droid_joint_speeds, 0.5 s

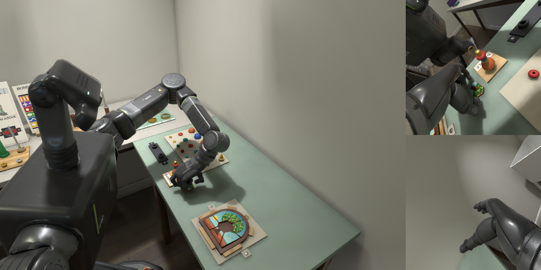R joints 25 24 36 130 -113 67 -104, 476 -325 259, 55 83 9, 83 -56 0, 96, tips 15 -12 123, 21 106 124, 4 106 125, -13 107 122, -28 104 102. L joints 116 49 -117 116 130 -86 -113, 319 204 14, 0 0 -100, 98 18 0, 32, tips 16 -14 108, 16 -79 109, 6 -43 74, -10 -41 66, -21 -39 59. Torso joints 187. Base. Camera 357 -440 678, 3 83 -56, 100 -5 -2

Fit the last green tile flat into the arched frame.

[0.00, 0.00, 0.00, 0.00, 0.00, 0.00, 0.00, 0.00, 0.000, 0.000, 0.000, 0.000, 0.000, 0.000, 0.000, 0.000, 0.000, 0.000, 0.000, 0.000, 0.000, 0.000, 0.000, -0.05, 0.00, -0.01, -0.01, -0.05, 0.03, -0.01, 0.67, 0.000, 0.000, 0.000, 0.000, 0.000, 0.000, 0.000, 0.000, 0.000, 0.000, 0.000, 0.000, 0.000, 0.000, 0.000, 0.000, 0.000, 0.000, 0.000]
